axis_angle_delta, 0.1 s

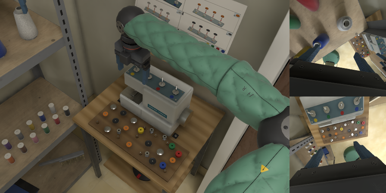R 807 -388 1062, 0 0 -100, -66 -75 0, 98. L 901 -10 1261, 0 0 -100, 0 -100 0, 110. Camera 178 -373 1715, 63 -6 -78, -7 -100 2

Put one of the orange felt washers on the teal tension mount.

right position: 1.3 2.2 -3.5; rotation: -0.53 -0.85 0.06 0.3; gripper: 6.9
left position: 0.0 0.1 0.0; rotation: -0.93 -0.37 -0.06 0.1
